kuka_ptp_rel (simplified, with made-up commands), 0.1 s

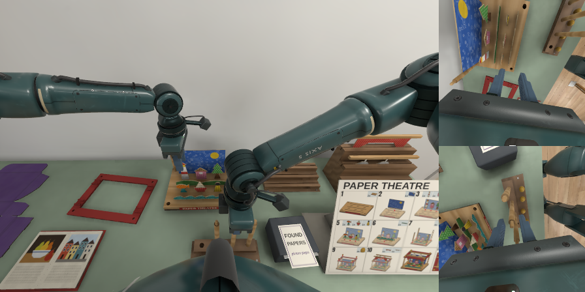R joints 104 18 -118 123 -91 63 11, 309 -43 186, 0 0 -100, -100 -1 0, 30. L joints 104 31 -111 97 101 -75 -27, 470 121 243, 0 0 -100, -100 1 0, 30. Torso joints 470. Base. Head 0 41. Camera 113 0 625, 75 0 -66, 0 -100 0

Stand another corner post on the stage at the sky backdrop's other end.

R: PTP_REL {A1 -0.25, A2 -0.73, A3 -1.45, A4 -0.49, A5 -0.87, A6 -1.35, A7 0.39}
